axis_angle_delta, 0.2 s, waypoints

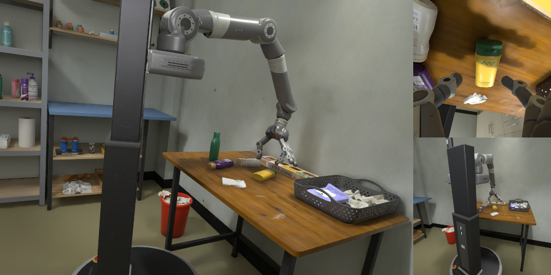R 579 125 843, -28 -23 -93, 62 -78 0, 73, tips 0 -49 175, 30 124 157, 0 47 178, -30 125 157. Base. Camera -46 -1096 1162, 23 95 -19, 97 -21 13

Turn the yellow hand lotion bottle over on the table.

position: 1.2 -0.3 -1.4; rotation: -0.61 0.78 0.09 3.2; gripper: 7.4; thumb: 0.0 0.0 0.0; index: 0.0 0.0 0.0; ring: 0.0 0.0 0.0
base: 0.0 0.0 0.0
